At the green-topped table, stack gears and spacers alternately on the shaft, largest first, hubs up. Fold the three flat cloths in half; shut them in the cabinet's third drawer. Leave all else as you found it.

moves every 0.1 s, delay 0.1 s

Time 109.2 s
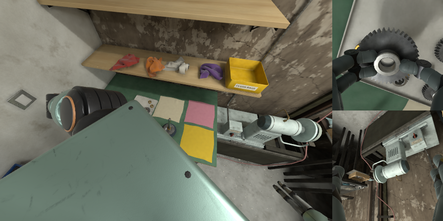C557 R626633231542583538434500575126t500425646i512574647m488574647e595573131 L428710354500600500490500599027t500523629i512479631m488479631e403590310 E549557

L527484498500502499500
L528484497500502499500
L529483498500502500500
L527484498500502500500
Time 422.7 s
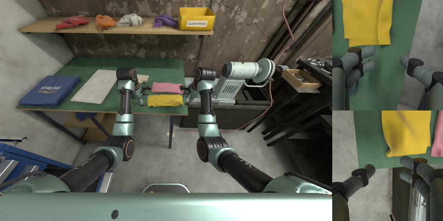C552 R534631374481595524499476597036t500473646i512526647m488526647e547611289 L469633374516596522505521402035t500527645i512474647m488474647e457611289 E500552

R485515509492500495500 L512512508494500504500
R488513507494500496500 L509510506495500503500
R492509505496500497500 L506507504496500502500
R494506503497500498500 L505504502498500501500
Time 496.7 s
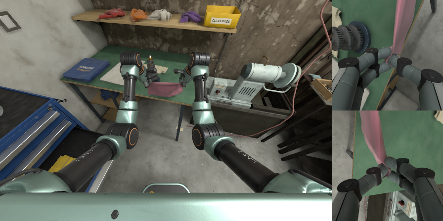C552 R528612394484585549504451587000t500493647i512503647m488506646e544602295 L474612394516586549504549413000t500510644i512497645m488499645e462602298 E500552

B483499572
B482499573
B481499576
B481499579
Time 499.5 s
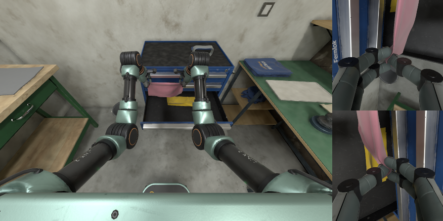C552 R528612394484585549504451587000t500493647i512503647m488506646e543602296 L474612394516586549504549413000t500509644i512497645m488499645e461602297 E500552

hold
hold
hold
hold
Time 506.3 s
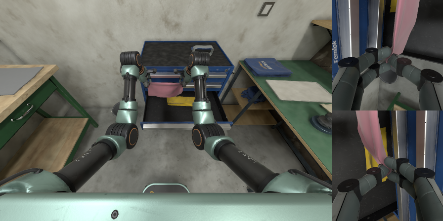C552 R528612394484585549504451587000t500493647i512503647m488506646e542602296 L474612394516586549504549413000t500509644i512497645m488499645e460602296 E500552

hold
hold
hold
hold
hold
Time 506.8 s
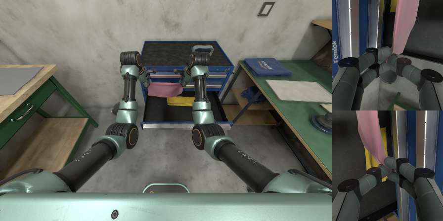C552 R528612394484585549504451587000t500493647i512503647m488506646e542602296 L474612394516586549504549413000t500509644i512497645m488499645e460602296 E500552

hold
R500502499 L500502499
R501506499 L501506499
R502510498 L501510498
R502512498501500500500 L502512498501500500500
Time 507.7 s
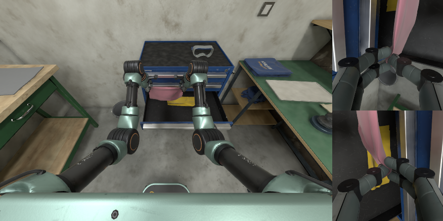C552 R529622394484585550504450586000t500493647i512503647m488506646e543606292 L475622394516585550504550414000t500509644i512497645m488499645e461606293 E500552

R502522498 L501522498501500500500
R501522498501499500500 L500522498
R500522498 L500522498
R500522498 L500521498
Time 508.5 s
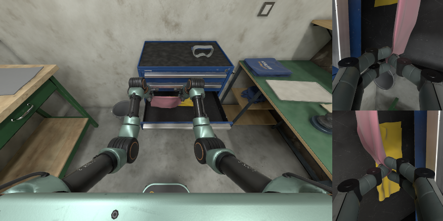C552 R529643393482584551505449586000t500493647i512503647m488506646e545613286 L476643393516585551504551414000t500509644i512497645m488499645e460612286 E500552

R501520493499500501500 L500519493499500499500
R500518490498499501500 L500518489498500499500
R500517487498499501500 L500517486498500499500
R500517484497499501500 L500517485497501499500
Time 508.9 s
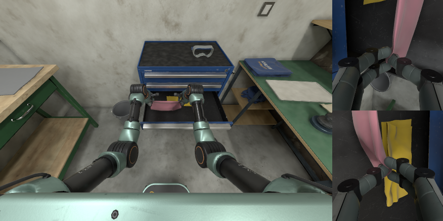C552 R529652390481585549505451587000t500493647i512503647m488506646e546616283 L476652390517585549505549413000t500509644i512497645m488499645e460615283 E500552

R500515483496499501500 L499516485496501499500
R500516484494499501500 L499516484494501499500
R501516485494499501500 L500515485494501499500
R501516485493499501500 L500516485493501499500
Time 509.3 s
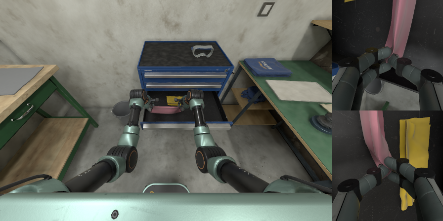C552 R529659383479588543504457590000t500493646i512503647m488506646e547619279 L476659383519588543504543410000t500509644i512497645m488499645e459618280 E500552

R500516485492499500500 L499517485492500500500
R500517487491499500500 L499517486491500500500
R500518488490499500500 L500518488490501501500
R500517490491499499500 L500517491491501502500
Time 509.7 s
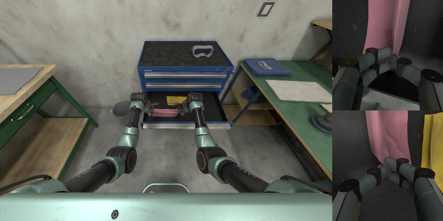C552 R529668377478593531503469595000t500493646i512503647m488506646e548619279 L476668377519593531504531405000t500509644i512497645m488499645e458619279 E500552

R500515492492499498500 L500515493492501502500
R500512495493499498500 L500512494493501501500
R500509496495500499500 L500509496495500501500
R501507497496500499500 L500507497496500501500
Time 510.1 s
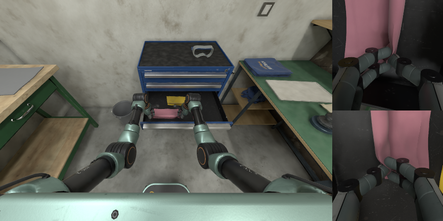C552 R529674374479596519502481598000t500494646i512503647m488506646e548617282 L476674374518596520502520402000t500509644i512497645m488499645e458616283 E500552

R501504498
hold
hold
hold
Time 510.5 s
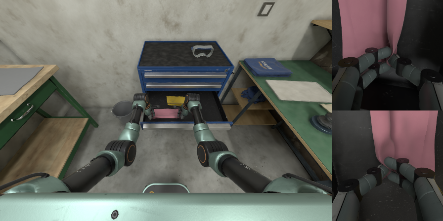C552 R529676373480597517502483599000t500494646i512503647m488507646e548615284 L476676374517597517502517401000t500509644i512497645m488499645e457615284 E500552

Rt500523487m500484493 L500499499
R500498499t500513492i500492495m500492496 L500498499t500490495i500504497m500504497
R500497499t500494497i500510499m500507499 L500497499t500506500i500489501m500487501
R500496499t500481499i500521500m500518500 L500497499t500517501i500479501m500476501
R500496499t500478500i500523500m500519500 L500496499t500520502i500477502m500475502
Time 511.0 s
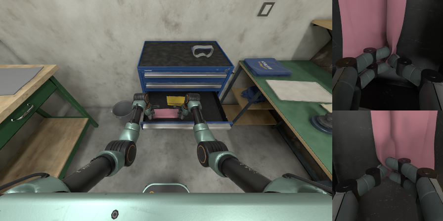C552 R529675373480597517502483599000t500491644i512507646m488510646e548616284 L476675374517597517502517401000t500510644i512493645m488494645e458615284 E500552

Rt500483501m500515501 L500496499t500514501i500484501m500483501
R500497499t500493500i500508500m500506500 L500496499i500493500m500493500
R500496499t500499500i500502500 L500496500t500501500
R500493499 L500494499
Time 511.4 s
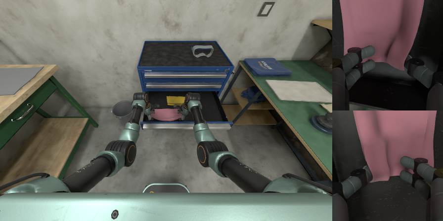C552 R529674373480597517501483599037t500472645i512526646m488526647e548616284 L476674374517597517502517401036t500528645i512474647m488474646e458615284 E500552

R500490499 L500491499
R500487499 L501487499
R500484499 L501483499
R500483500 L500483499
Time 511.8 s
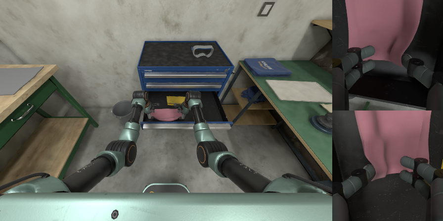C552 R530670373480597517501483599036t500473645i512526646m488526646e548616283 L476670374517597517502517401036t500527645i512474646m488474646e458615284 E500552

R500484499 L499484499
R499486499 L500486499
R499489499 L500490499
L500494500
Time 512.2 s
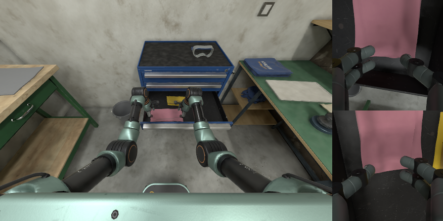C552 R529664373480597517502483599036t500473645i512526646m488526646e547615284 L476664373517597517502517401036t500527645i512474646m488474646e459615284 E500552

hold
L500499499
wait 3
L499499499
R499498500
hold
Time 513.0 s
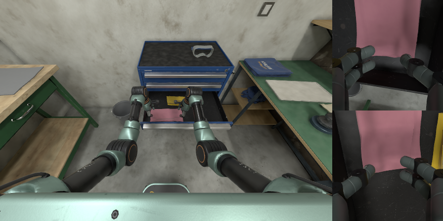C552 R529663373480597517501483599036t500473645i512526646m488526646e547615284 L476663374517597517502517401036t500527645i512474646m488474646e459614284 E500552

hold
hold
R501499502501500500500 L499499502501500500500
R501499505503500500500 L499499505502500500500
R501499509504500500500 L499499508504500500500
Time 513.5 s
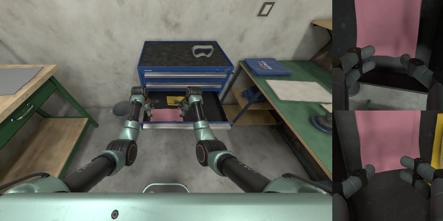C552 R529663374480596517501483598036t500473645i512526646m488526646e547615285 L475663374517597517502517402036t500527645i512474646m488474646e458614285 E500552

R501500511505500500500 L499499510506499500500
R502500514506501500500 L498500512507499500500
R502501515507501500500 L498501513508500499500
R502501516508501500500 L499501514508500499500
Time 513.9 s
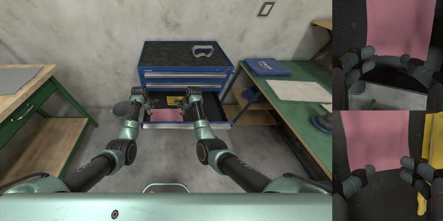C552 R530663379480595524502476597036t500473645i512526646m488526646e548614286 L475663379517595525503525403036t500527645i512474646m488474646e458614285 E500552

R501502515509501500500 L499502512508499500500
R501503513509501500500 L499503511509499500500
R501504511508501500500 L499504510509499500500
R500506510507500500500 L499507509507499500500
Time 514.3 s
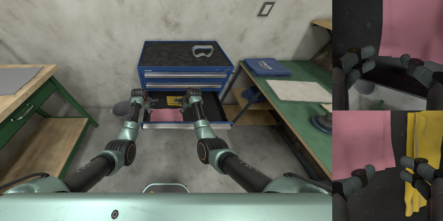C552 R530665387481591536503464593036t500473645i512526646m488526646e548614286 L474665385517591537504537407036t500527645i512474646m488474646e457615284 E500552

R500510509507500499500 L500511507506500501500
R500513507506501499500 L500513506505500501500
R499515504505501499500 L500514503504499501500
R499514502 L500512501503499501500
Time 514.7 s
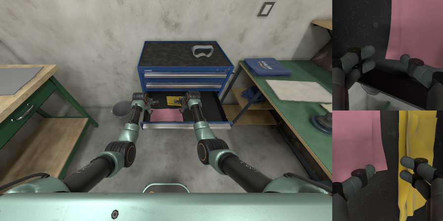C552 R530669391482588545504455589036t500473645i512526646m488526646e549614285 L474669389516588545504545411036t500527645i512474646m488474646e457616283 E500552

R500510500502500500500 L501510499502500500500
R501506499 L500506500
R500505498 L499504499
R500502499 L500502499
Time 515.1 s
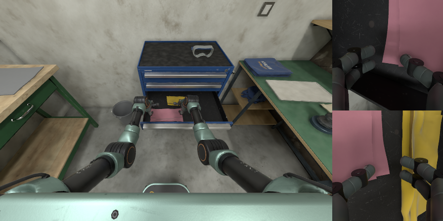C552 R530674392482586548504452588036t500473645i512526646m488526646e549615285 L474674390515587548504548412036t500527645i512474646m488474646e457616283 E500552

R500502499
Rt500498501
Lt500502501
Rt500497501
R500501500 L499501501t500503501
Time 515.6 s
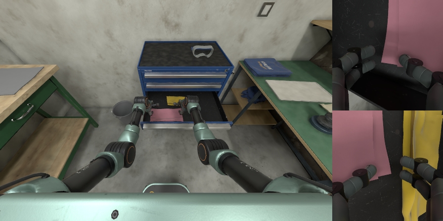C552 R530675393482586548504452588034t500475645i512526646m488526646e549614286 L474675390515586548504548412034t500525645i512474646m488474646e457616284 E500552

R500501501t500496501 L499501502
R500501503 L500501503t500504501
R500501504t500495502 L500501504
R500502505 L500501506t500504501
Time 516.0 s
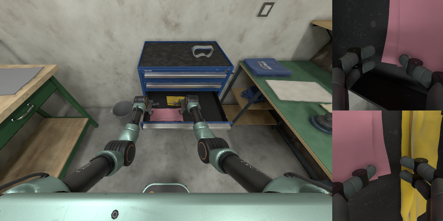C552 R530675394482586548504452588035t500474645i512526646m488526646e549614287 L474675392515586548504548412035t500526645i512474646m488474646e457615285 E500552

R500502505 L499501507
R500502504 L499501506t500504501
R500502504t500495501 L500501506
R500503504t500495501 L500502506
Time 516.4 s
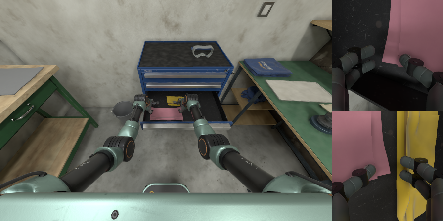C552 R530675396482586548504452588035t500474646i512526646m488526646e549611290 L474674395515587548504548412036t500527645i512474646m488474646e456612288 E500552

R500503504 L500502505
R500503503 L500502504
R500503502 L500502503
hold
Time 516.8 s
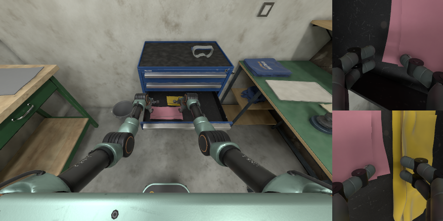C551 R530675398482586548504452588036t500473645i512526646m488526646e550608293 L474674397515587548504548412036t500527645i512474646m488474646e456609292 E500552

hold
hold
R500499498 L500498499
R500494497 L500494498
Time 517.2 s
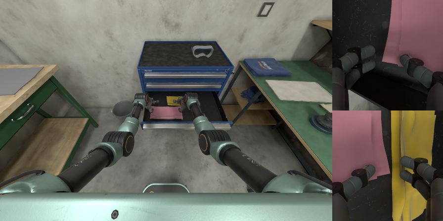C552 R530674399482586548504452588036t500473646i512526646m488526646e550608293 L474674398515586548504548412036t500527645i512474646m488474646e456609292 E500552

R500487497 L500489497t500503501
R500481495t500498500 L501483495t500501500
R501477492t500502499 L500478494t500498499
R502476490t500504499 L499477492500500499500t500497499
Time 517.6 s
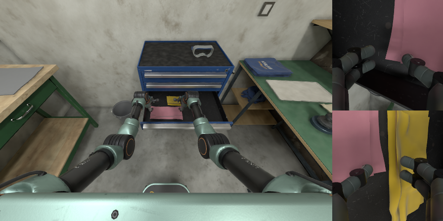C552 R530669396482586548504452588040t500469646i512526646m488526646e549610290 L474669396515586548504548412039t500530646i512474646m488474646e456611289 E500552

R505475485500501500500 L499475488
R508474479 L498474484500501498500
R511475474500500501500 L497473480500501498500
R513475472 L496473478500501498500
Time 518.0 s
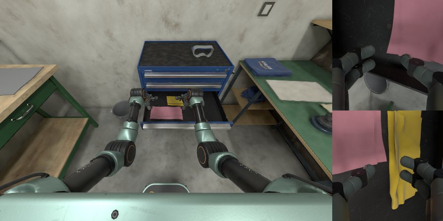C552 R533658389482586548505452588036t500473646i512526646m488526646e548616283 L473658390518586548504548412037t500528645i512474646m488474646e457615284 E500552

R514477472 L496475477500501497500
R513478472 L496477477
R513479474499500501500 L495479478500501498500
R513479475 L495479478
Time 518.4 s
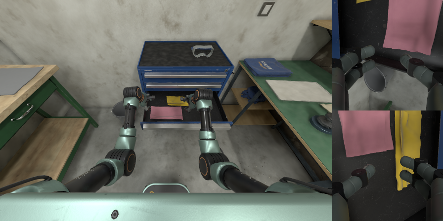C552 R539648377481586548505452588036t500473646i512526646m488526646e550622274 L472648381521585548505548412036t500527645i512474646m488474646e457620277 E500552

R514479474 L494479477499500499500
R514479474 L493479477499500499500
R515480474 L491480476
R515481473 L490480475500501499500
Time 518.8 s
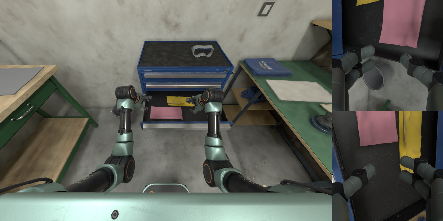C552 R545639366481586548505452588036t500473646i512526646m488526646e554626268 L469639371523585547506548412036t500527645i512474646m488474646e457623272 E500552

R516482474 L490482475500501498500
R516482474 L490482476
R516484475 L490484477500500499500
R514486478 L491487478
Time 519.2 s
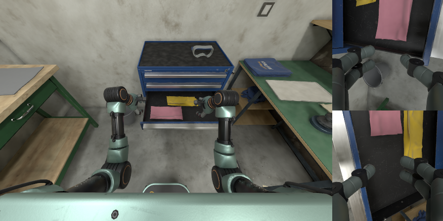C552 R552631355481586548505452588036t500473646i512526646m488526646e562628264 L464631360525584548506548412036t500527645i512474646m488474646e453626267 E500552

R512489481 L492489482499500499500
R510492485 L493491486
R507494489 L494494489500500499500
R505495492 L496496491500501499500
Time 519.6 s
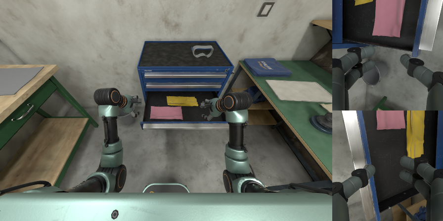C552 R557627347481586548505452588036t500473646i512526646m488526646e573629260 L461627353526584547507547412036t500527645i512474646m488474646e448628265 E500552

R502497495
hold
R500499499
hold
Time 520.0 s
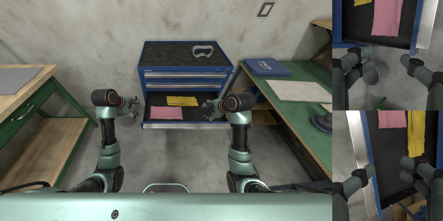C552 R558626346481586547505453588036t500473646i512526646m488526646e576629259 L460626352527584547506547412036t500527645i512474646m488474646e446628264 E500552

L500498499
B501500496
B503499489
B505498481
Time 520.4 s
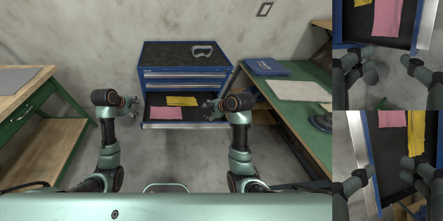C551 R558626346481586547505453588036t500473646i512526646m488526646e576629259 L460626352527584547506547412036t500527645i512474646m488474646e446628264 E500552

B507497474
B509497466
B510496458
B512496452
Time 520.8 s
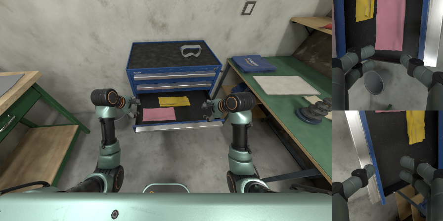C552 R558626346481586547505453588036t500473646i512526646m488526646e575629260 L460626352527584547506547412036t500527645i512474646m488474646e445628262 E500552

B514495445
B515494439
B516493435
B517493430
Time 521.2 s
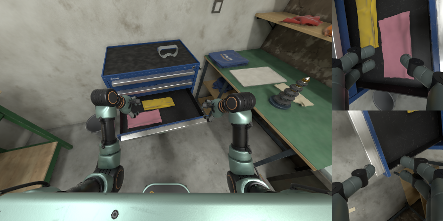C552 R558626346481586547505453588036t500473646i512526646m488526646e575629260 L460626352527584547506547412036t500527645i512474646m488474646e445628261 E500552

B518493427
B519492424
B520492420
B520492418
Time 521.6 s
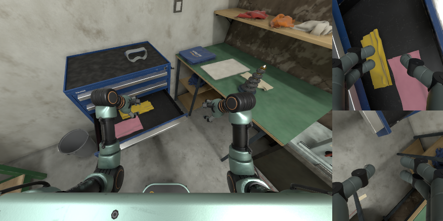C552 R558626346481586547505453588036t500473646i512526646m488526646e575629260 L461626352527584547506547412036t500527645i512474646m488474646e444628261 E500552

B520491417
B520491417
B520492419
B520492421
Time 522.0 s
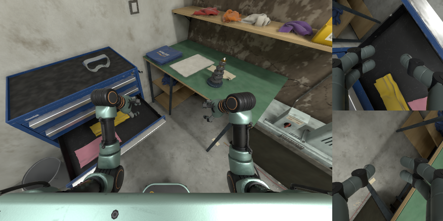C552 R558626346481586547505453588036t500473646i512526646m488526646e575629260 L460626351527584547506547412036t500527645i512474646m488474646e444628261 E500552

B519492424
B518492425
B517493430
B516494434
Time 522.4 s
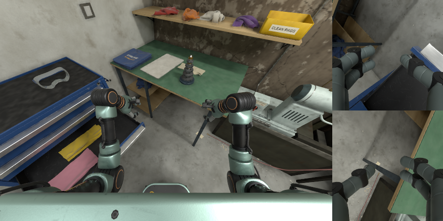C552 R558626346481586547505453588036t500473646i512526646m488526646e575629260 L460626351527584547506547412036t500527645i512474646m488474646e444628261 E500552

B515494440
B513495446
B512496451
B510496458
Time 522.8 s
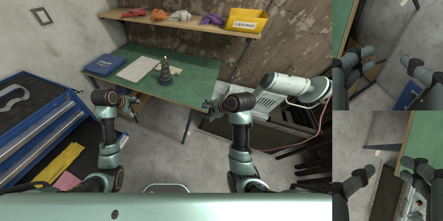C552 R558626346481586547505453588036t500473646i512526646m488526646e575629259 L460626351527584547506547412036t500527645i512474646m488474646e445628262 E500552

B509496465
B507498472
B505499480
B503499488
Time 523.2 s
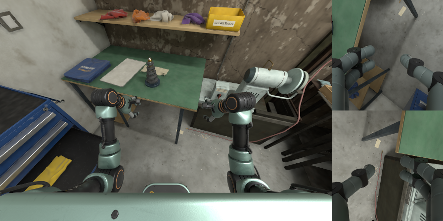C552 R558626346481586547505453588036t500473646i512526646m488526646e575629259 L460626351527584547506547412036t500527645i512474646m488474646e445628263 E500552

B502500496
B506504500
B514512501
B524520500
